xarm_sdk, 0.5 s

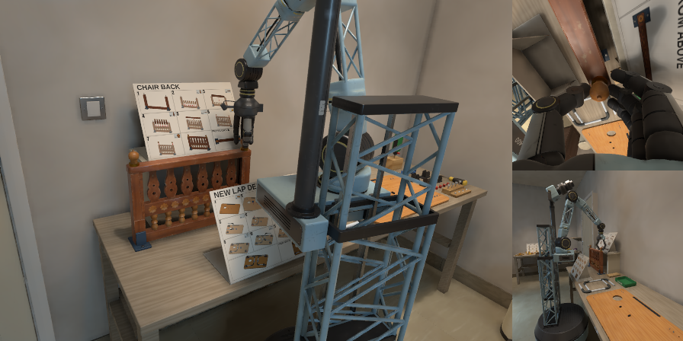R 513 142 1087, -1 1 -100, 97 -23 -2, 28, tips 0 -24 175, 30 31 178, 0 27 180, -30 31 178. Base. Camera -726 640 1469, 85 -38 -35, -39 -92 6
arm.set_servo_cartesian([513.5, 142.1, 1086.8, -179.1, -0.2, 76.5])
arm.set_gripper_position(154)
arm.move_thumb(0.0, -23.7, 174.7)
arm.move_index(30.3, 30.7, 178.5)
arm.move_middle(0.0, 27.2, 179.8)
arm.move_ring(-30.3, 31.1, 178.2)
base.move(0.0, 0.0, 0.0)

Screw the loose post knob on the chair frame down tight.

arm.set_servo_cartesian([514.4, 141.9, 1087.4, -179.1, 0.7, 27.7])
arm.set_gripper_position(70)
arm.move_thumb(0.0, -7.7, 168.3)
arm.move_index(30.3, 30.6, 178.5)
arm.move_middle(0.0, 10.9, 175.2)
arm.move_ring(-30.3, 31.3, 178.0)
